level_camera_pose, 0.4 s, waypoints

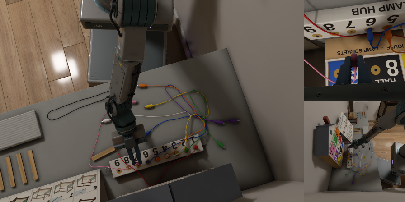R -59 1216 48, 23 56 -79, 96 -2 27, 10. Camera 1309, -1 98 21, 100 1 0
R485804262523556421596498527010

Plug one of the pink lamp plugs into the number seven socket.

R486810262523555420596501528000
